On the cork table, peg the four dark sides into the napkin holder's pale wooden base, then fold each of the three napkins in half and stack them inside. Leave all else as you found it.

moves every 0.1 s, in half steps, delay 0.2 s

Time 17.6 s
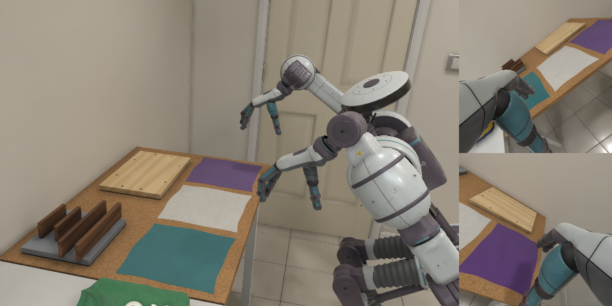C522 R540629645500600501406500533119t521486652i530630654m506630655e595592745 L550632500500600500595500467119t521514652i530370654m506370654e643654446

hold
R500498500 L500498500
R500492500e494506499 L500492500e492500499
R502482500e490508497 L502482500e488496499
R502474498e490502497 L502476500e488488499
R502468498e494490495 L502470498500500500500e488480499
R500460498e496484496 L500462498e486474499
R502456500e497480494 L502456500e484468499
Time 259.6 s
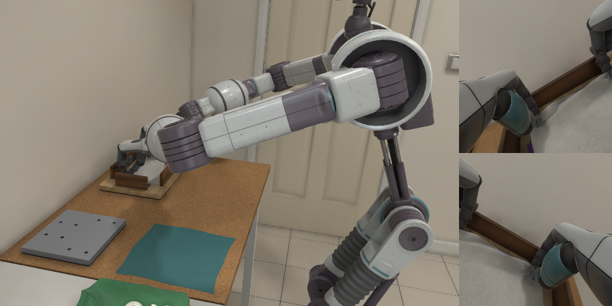C522 R427664651471596502406471520002t522542653i524577655m509554581e563588702 L416663603473596511594529479000t522453652i525430654m509444581e481590482

Rm499500507 Lm500500503
Rt501493500i500508500 Lm500500503
Rt500495500i499507500
Rt500495500i500508500 Lm500500503
hold
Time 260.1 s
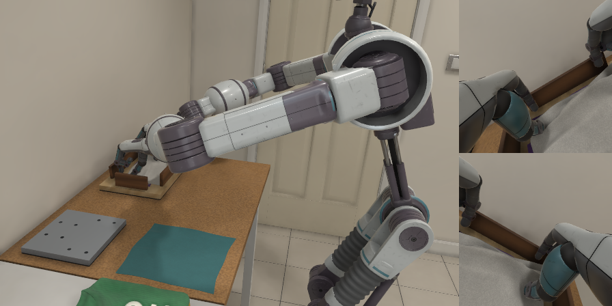C522 R427663651471596502407471520038t521517653i522597655m508554592e563588702 L417663603473596511593529479012t522465653i523419655m509445589e481590482

Ri499509499 Lm500500502
Ri499510499
Lm500501501
Ri499510500
R498498502i499511500 L500490502e496486500
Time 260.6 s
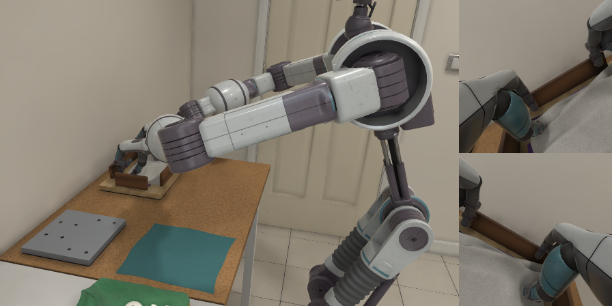C522 R427663651471596502406471520041t521515653i522598654m508554592e563588702 L417663603473596511593529479013t522465653i523419655m509445592e481590482

R498488502 L502468500e492476495
R498472502i499511500 L508452499498504498500e491468485
R500458500t500501500 L519456494497512492500e492466475
R504450498t500502500i499511500 L525464492497520488500e495460467
R510450499498500496500 L529478491495528484500
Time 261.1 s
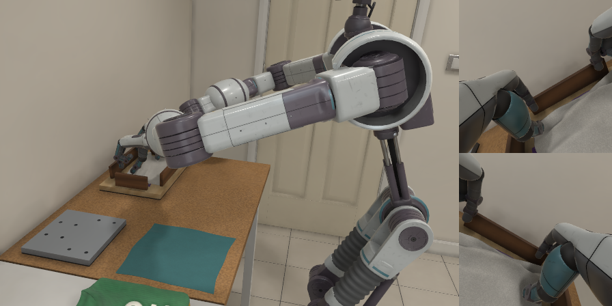C522 R428660651471596502406471520045t521512653i521601655m508554592e564585703 L418656603474596511593528477012t522465653i523419655m509446593e479584479

R523458494497500490500t500502500i501496500 L531486489496532480500
R535466491495500484500i501492500e505460514 L535492489496532480500
R543468492496500480500i501492500 L533488489496532480500
R541470494496500480500 L535488491496532480500
R535476493496500482500i500498500 L531486491496530480500
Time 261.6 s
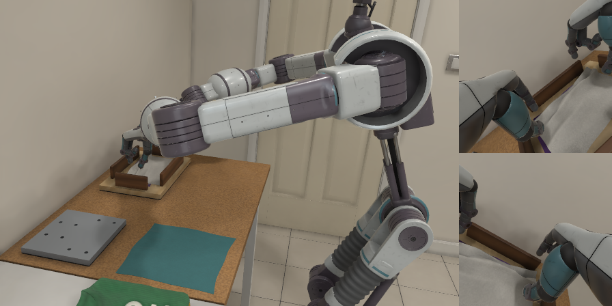C522 R434649650478598500405479521044t521515653i521604654m508554592e566577707 L427652601491599511587513453012t522465653i523419655m509446593e479574470

R527484494497500486500 L527492492498526482500e495462491
R514490497499500490500 L516494495499518488500
R506496499
L502500500
hold
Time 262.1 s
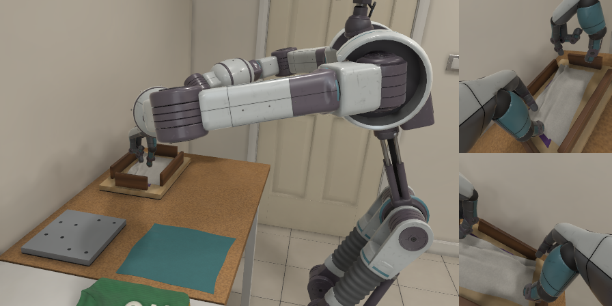C522 R441644648490600498403491521042t522515653i522601654m508554592e566573708 L434649599506599508576501435012t522465653i523419655m509446593e478567468

hold
R501502494498500496500t500503500i500496500 L506490476498492500500t500503500i500497500
R499504486497500490500t500505500i500495500 L510480453496482502500t500506500i499493500
R500504478497500484500i500495500 L515468425494472503500t500509500i499491500
R500504474496500480500t500504500i500495500 L520464407492468503500t500511500i498489500e518476433
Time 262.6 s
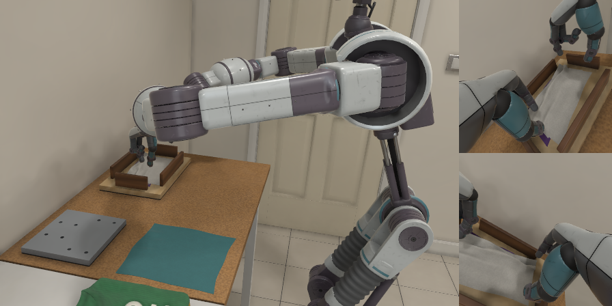C522 R441645648493600497403494521040t522516653i522599655m508554592e565572707 L435648596506600508579500438014t522467653i523418655m509446593e479566463

R501506472496500480500t500504500i500495500 L525470396494472501500t500512500i499489500e525474422
R500508474496500478500i500495500 L528480394496478502500t500511500i499490500e534482413
R498508474496500478500t500504500i500495500 L532492392496482500500e540490411
R498506474496500478500t500504500i500495500 L532498390496486500500e546492410
R501508472496500478500t500504500i501495500 L534502391498488498500e552494408
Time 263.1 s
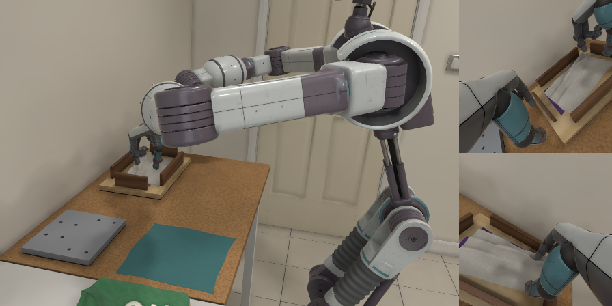C522 R442646641511599493403512521030t521523653i522592655m508554592e555571703 L441640571502600505591500459038t521482653i521401655m509446593e487562442

R501508472494500477500t500504500i501495500 L534502391498488498500e559496407
R501508472494500477500t500504500i501495500 L534502391498488498500e562492411
R500508474496500478500t500504500i500496500 L534500391498488498500e568490414
R500508474496500478500t500504500i500496500 L532500392498488500500e574492412
R501508472496500478500t500504500i500496500 L532500394500488500500e578490419
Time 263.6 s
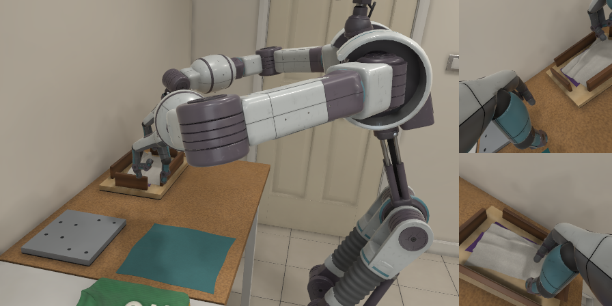C522 R443648633531594488408533520021t522528653i523585655m508554592e546572696 L450641542502600504595500469041t521485653i521400655m509446593e503560418

R500510474496500478500t500504500i500496500 L529502404500490498500
R498508474496500478500t499505500i500495500 L523498424500492498500
R500510474496500480500t499505500i500495500 L514502457
R500512476496500480500t500505500i501495500 L505500486498498500500
R500510482496500482500t500505500i500495500e470500473
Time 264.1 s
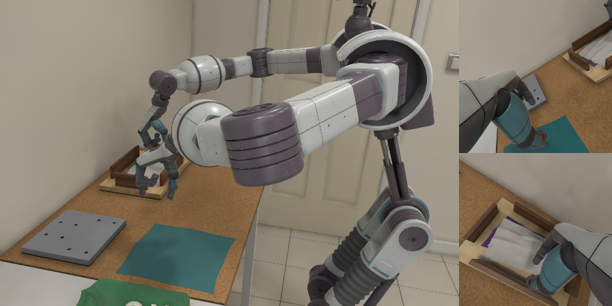C522 R445650626549586485416551519011t521535653i523579655m508554592e536573688 L457641518501600505598500478041t521485653i521400655m509446593e520559402

R499508484497498486500t500505500i500495500
R499502492499500494500t500505500i500495500 L498500500
Rt500505500i501495500
R502498500500500500500t500505500i501495500
Rt500505500i501495500
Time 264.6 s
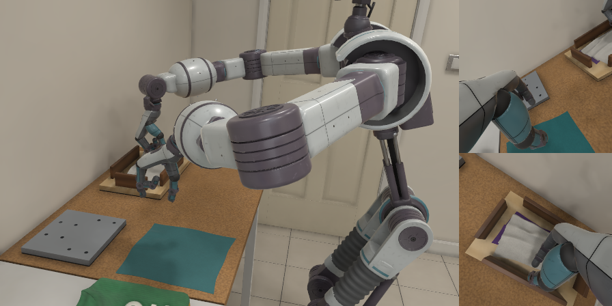C522 R445652622559579483423562517000t521542653i524571655m508554592e531574684 L457641517501600504598500478041t521485653i521400655m509446593e520559402

R500504500t500505500i500496500
R500518500t500505500
R502534498t500502499i500498499
R506544497t500506498i501493498m500500499
R506546497i501494498m501500496
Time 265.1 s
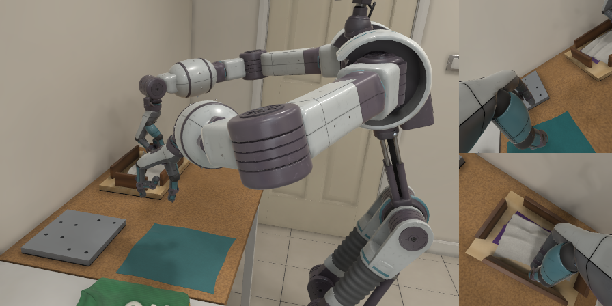C522 R445654621559579483423562517000t521548654i525566656m508554592e531575683 L457641517501600504598500478041t521485653i521400655m509446593e520559402

R504544498t501504499i501495499
R502540500t501504499i501496499m500500496
R500528500t500504499i499500500m500500499
R500520498i500499500m500500501e498502496
R500512498t500505499m500500501
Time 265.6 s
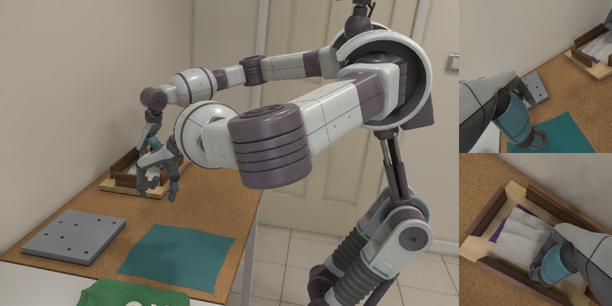C522 R446665621559579483423562517000t521548653i525564655m509555588e532581682 L457641517501600504598500478041t521485653i521400655m509446593e520559402

Rt501507498i501494498m500500499
Rt501512496i502490496m500500497
Rt501515495i502487495m500500496
Rt502514496m500500496
Rt502514496m500500496
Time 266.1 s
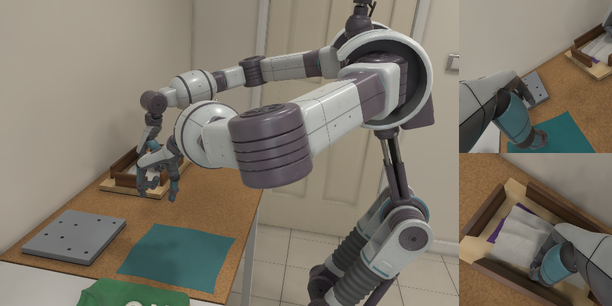C522 R446667621559579483423562517000t521549653i525563654m509555587e531580682 L457641517501600504598500478041t521485653i521400655m509446593e520559402

R500502500m500500496
R494504501m500500496
R488504503m500501497
R482504504i502488496m500501498
R479502506
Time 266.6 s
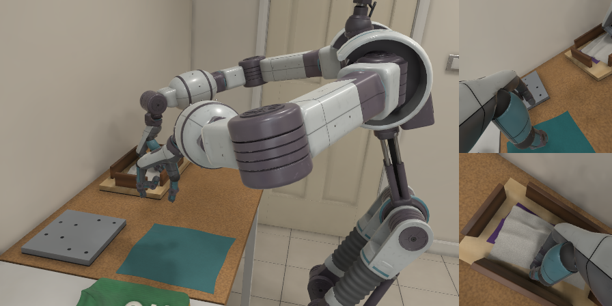C522 R445667621559579483423562517000t521548654i525562654m509555580e531581681 L457640517501600504598500478041t521485653i521400655m509446593e520558402

R479502506
R482498504t502515495
R488482503i502488495
R496466502
R502456500501500506500
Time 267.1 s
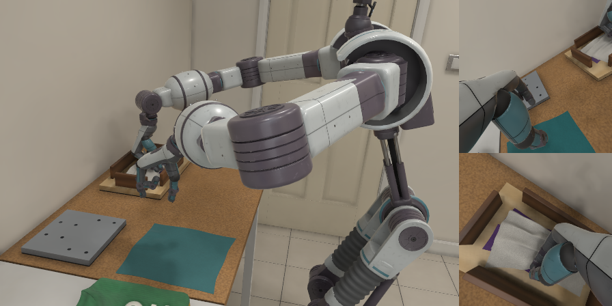C522 R441666622560578483423562517000t520548654i525562654m509556579e528580678 L457641517501600504598500478041t521485653i521400655m509446593e520559402

R506456499503500512500
R508456499506500521500e529472539
R512456499507500531500t502511497i502492498m500501498e538470548
R514456497507500535500t501505499i501499500m500500499
R514456495507500535500t501504499m500499502
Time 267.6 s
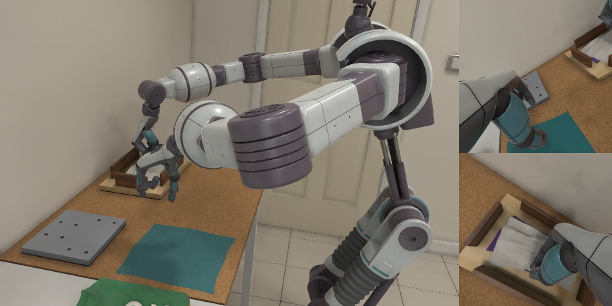C522 R441656622550586485416552519000t520549653i525563655m509556579e534574686 L457641517501600504598499478041t521485653i521400655m509446593e520559402

R514464495505500531500t501503499i500498499m500499505
R510474495504500522500t501501499i500499500m500499507
R506486499501500512500m500499508
Rt500501499i499503500m500499507
Rt500504499i500500499m500500505
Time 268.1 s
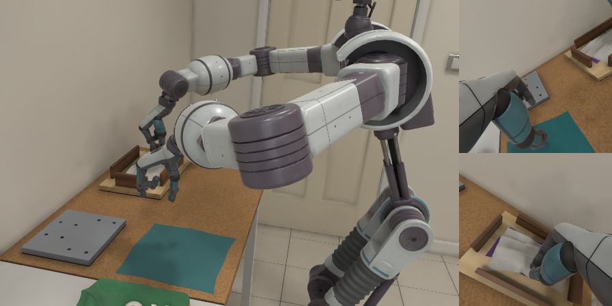C522 R443646621525596491406526521000t521548654i526564655m509555584e543571695 L457640517501600504598500478041t521485653i521400655m509446593e520559402

Rm500500502
Rt501503499i500502500
Rm500500501
hold
hold
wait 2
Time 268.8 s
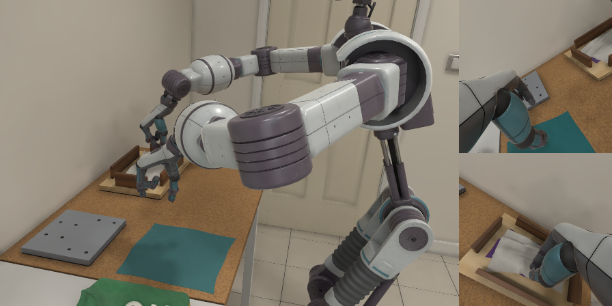C522 R443646622524596490406526521000t520547653i526563655m509554590e543571695 L457641517501600504598500478041t521485653i521400655m509446593e520559402

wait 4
Rm500500499
Rt500503499
hold
hold
Ri500503501
hold
hold
Rt501504498i501499499m500500498
R500500504t501508497i501494497m500500497 L497500514500506498500t500494500i500503500
R501500512500500496500i501495498m500500496 L493502535499518494500t500493500i500505500
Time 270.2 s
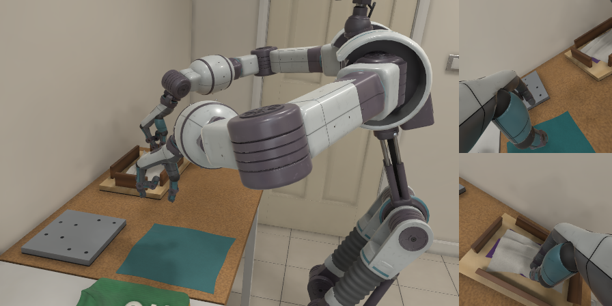C522 R443646622524596490406526521000t520548653i526565655m509554589e543571695 L457641517501600504598500478041t521485653i521400655m509446593e520559402

R504502522501500494500t501504499i500502500m500500496 L487502557499528490500t500493500i500505500e454490538
R503502532499500492500 L482502571499532488500t500496500i500506500
R504502541499500490500t501503499e507488509 L481502575499534486500t500497500i501506500
R508500547499498488500e507486509 L481500575499536486500t500497500i501507500
R510498549499498486500i500503500m500500501 L481500575499536488500t500496500i501507500
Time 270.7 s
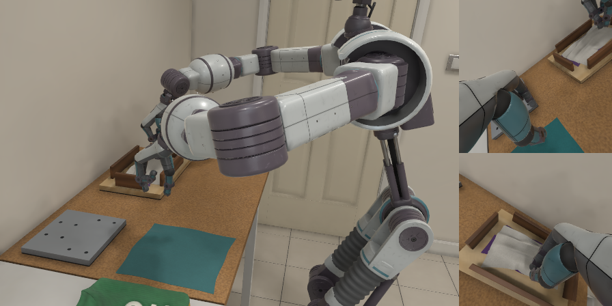C522 R444647628530595490407531520000t520547653i527562655m509554584e545570696 L454641531511599501589491456029t521477653i522407655m509446593e508557412

R507498551499500486500 L481500575499536488500t500496500i501507500
R508502549499500486500t500503499 L483504575499536486500t500496500i501507500
R508504549499498484500 L483502577501536486500t500496500i501507500e447494574
R508506547501498486500 L483502577501536488500t500495500i500507500e449496578
R508510545501500492500 L481502577499536488500t500495500i500506500
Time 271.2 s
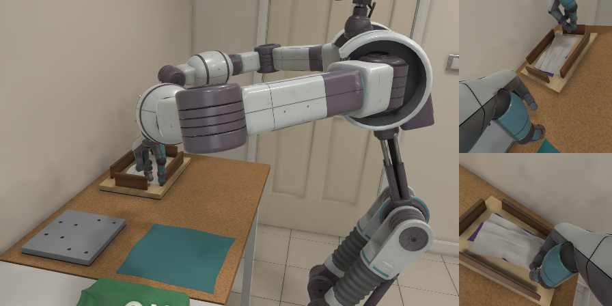C522 R447647641542590490412544519000t520547652i527562655m509554585e547569698 L450642551523597494568480430019t521471653i523418655m509446592e493556430

R508516541500500496500 L483502575499534488500t500495500i501507500
R505518535 L483502575499534488500t500495500i501507500
R504516524 L483504575499536488500t500495500i501507500
R503514514 L483504577499536488500t500494500i501507500e465520601
R501508508 L483502573499536488500t500494500i501507500e469518604
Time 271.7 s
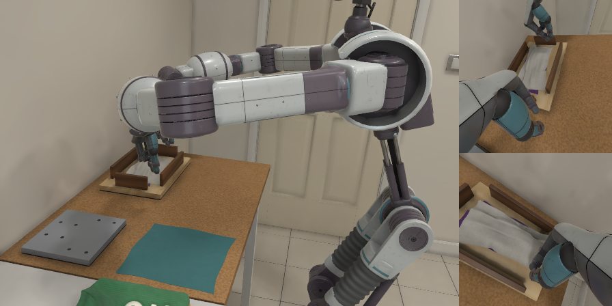C522 R449650651546588490414547519000t520547652i527562655m509554585e549570699 L446642570530594484539473412006t522464654i524429656m509446592e482559453

L486502569499536488500t500494500e475522602
L492516568499530490500t500494499e481528601
L491526574499518494500t500494500e485528597
Ri500504501 L496536570498508498500t500495500e492526586
L501542558t500495500e496526564
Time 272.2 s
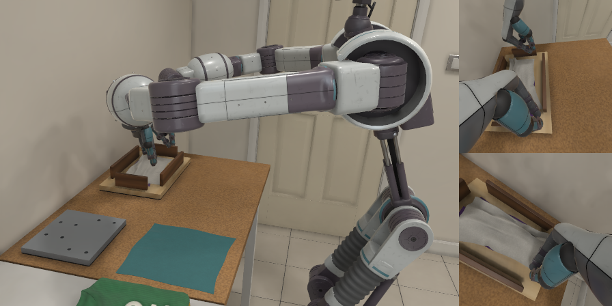C522 R449651652546588490414547519000t520547652i527562655m509554585e550570700 L443644589534591474510469405000t522455653i526437655m509446592e475565480

L501526538t500494499e499514538
Ri500503500 L503516514t500497499i500501500e501510514
Ri500503500 Lm500500499e500502500
Ri500503500 L498498498t500497499i500503499m500500498
Lt500496499i500504499m500500496
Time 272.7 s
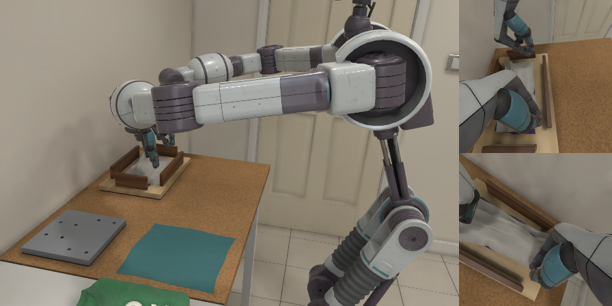C522 R449651652546588490414547519000t520547652i527563655m509554585e550570700 L443650598534590473509469405000t521452653i525435655m509446592e475569489

Lm500500496
Lm500500496
R500500502 L498500500t500497499i500503499
Lt500497499i500502499m500500499
Lt500498499i500501500m500500501
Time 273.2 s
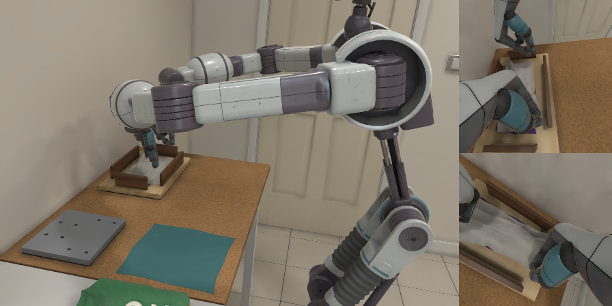C522 R449651652546588490414547519000t520547652i527563655m509554585e550570700 L443651598534590474510469405000t521453653i525436655m509446587e475569489

Lt500498499i500499500m500500502
Lm500500503
Li500499500
Li500499500
Li500499500
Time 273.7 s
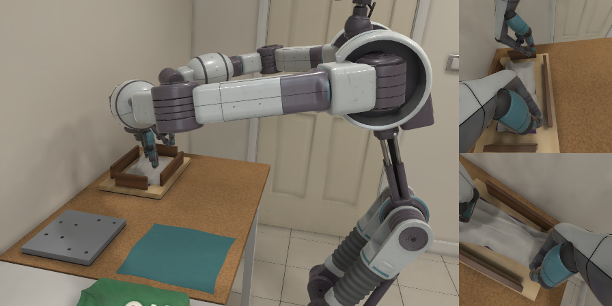C522 R449651652546588490414547519000t520547652i527563655m509554585e550570700 L443651598534590474510469405000t521455654i526439654m509446590e475569489

Lm500500499
hold
R500508500 L500508500
R500522502 L502522500
R500538502e496510496 L504538500
R500546502e497512494 L504546500
R498546500e497514494 L504548500
R500542500 L504546500i500498501
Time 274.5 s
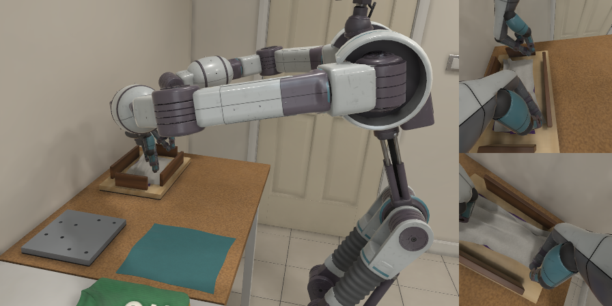C522 R449658652546588490414547519000t520547652i527563655m509554585e549572699 L443658598534590474509469405000t521455654i526439654m509446589e475573490

R502536500 L502540500
R502526500 L500528500
R500516500 L500516500t500497499m500500499
Lt500497499i500501500m500500498
Rt501505499i500498499 Lt501493498i502507497
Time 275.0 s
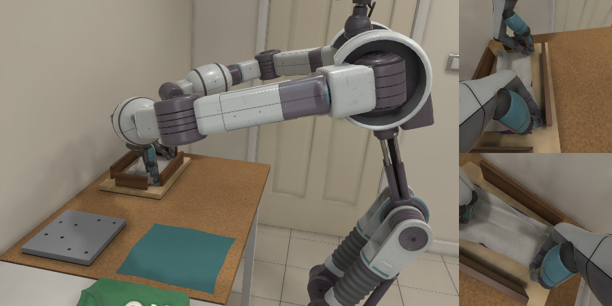C522 R449666652546588490414547519000t520547652i527563655m509554585e549576697 L443666598534590474510469405000t521454653i526437655m509446589e476578492

Rt502510497i501493497 Lt501488496i502512495m500500497
Rt502514496i501490496m500501497 Lt501488496i502513495m500500496
R498500502m500500496 L498504500t501488496m500500496
R494502501i500491496 L490504499m500500496
R488504503t503515496m500501497 L482504498m500500496e499498512
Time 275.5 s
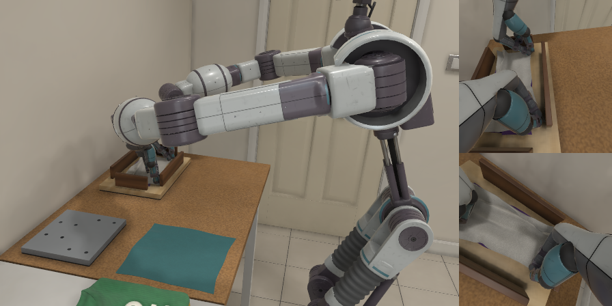C522 R449667652546588490414547519000t520547653i528560654m509555583e549576697 L443666598534590474510469405000t521453653i527439654m509446584e476578492

R484504505 L476502496t502487496i501512495m500499497e499496512
R482500504m500501498 L476502496m500499498e499498510
R484500503 L478502498m500499499
R488490503i500491496m500500499 L482492498
R494470503t503516496i500490496 L488474499
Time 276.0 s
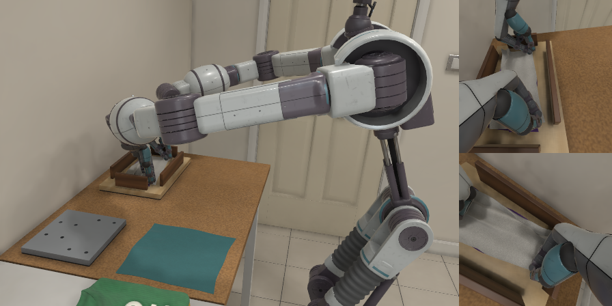C522 R446667653546588490414547519000t519547653i527559654m509556579e546576695 L439666598534590474509469405000t521453653i527440654m509445579e476578495

R498452500 L496452502t501489497i500510496
R500440498 L500440500t502488497i501511496m500500499
R503440494501500506500e511470515 L500440498t502487496i501512495e493464483
R507446489503502516500 L500448496502494502500i502513495e494464473
R511454485502502526500t503503499i500505501m500499504 L501456492505486507500t502491498i500506498m500500501e496468455
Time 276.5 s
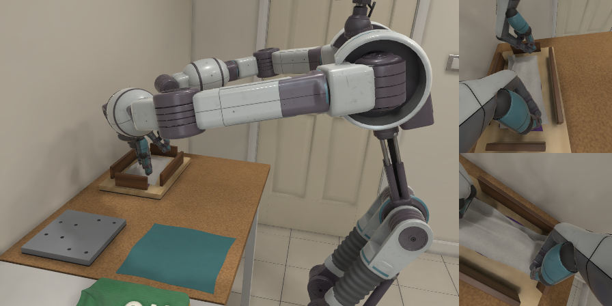C522 R445655653544589490413545519000t518548654i526561654m509556579e547571698 L437655597533591474510469405000t520452653i526438654m509444578e475572493

R516456481501502532500t503502499m500499508 L503466486507478511500t503488496i502509496e502470436
R516462479501500532500i500505501m500499510 L506472482509472515500t502490497i501508497m500499499
R514468481502500526500m500500508 L508476483511470515500t501497499i500501500m500499500
R509480487500500518500t502503499i500503500m500500505 L507476485511470515500t501498499i500501500m500501503
L505480484511470515500t502499499m500501505
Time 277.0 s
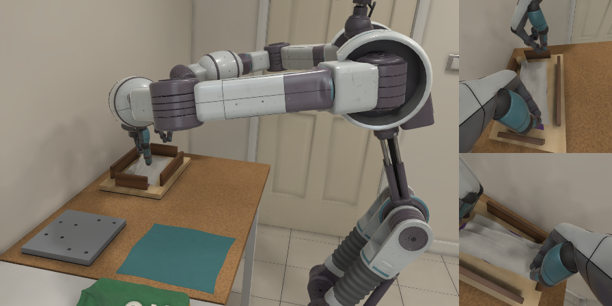C522 R447644648520598492404521521000t519548653i526563655m509554589e559568706 L438646595527595486531477408000t520451653i525436655m509444578e475564477

L505480486511474515500i501502499m500501505
Ri500502500 L505482486509478511500e508472459
L505488490505486507500t501497499
L502492496504494504500m500500501
Rm500500499 Lt501496499
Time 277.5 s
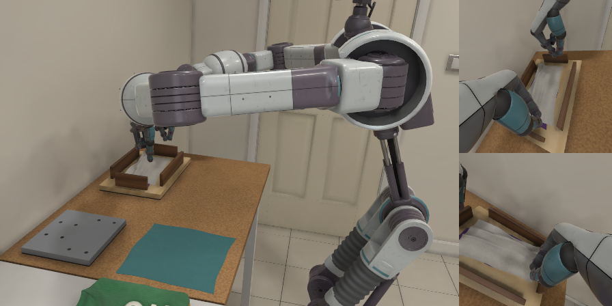C522 R447643647516598492404517521000t519547653i526562654m509554591e561568707 L438641592518598499553489416000t520455653i526439654m509445584e478557465

Li500498501
hold
Ri500503500
Lt501497499i500499500
Ri500503501 L500502498
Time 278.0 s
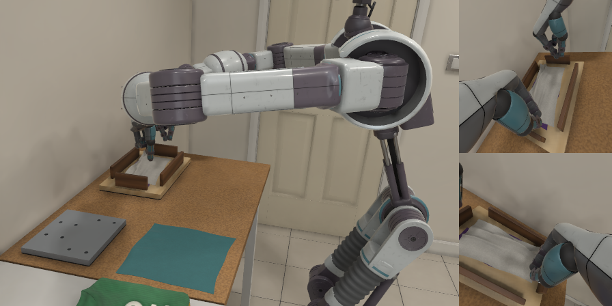C522 R447644648516598492404518521000t519547653i527562654m509554590e561568706 L439641592518598499553490416000t520454653i526437655m509445585e478557464

L500502498498498500500
hold
Rt501503499i500501500 L500500502500500500500
Rt501504499i500500499m500500498 L500500500
Rt501503499m500500497
Rt501502499i500502500m500500498
